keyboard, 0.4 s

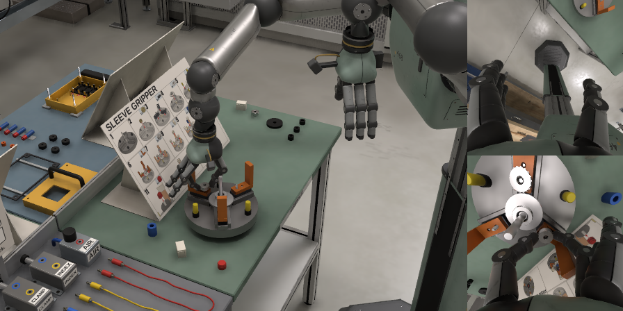R -83 1018 1280, -2 100 -2, -95 -3 -30, 21, tips 0 -19 144, 23 93 137, 0 19 147, -23 91 139. L 233 680 1089, 0 100 0, -14 0 99, 126, tips 0 76 145, 23 -74 147, 0 -74 147, -23 -74 147. Base. Camera 1119, 0 59 81, 100 1 0

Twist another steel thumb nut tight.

R> a1 q38 z8 thumb 0 -6 0 index 0 2 -2 middle 0 5 0 ring 0 1 -1
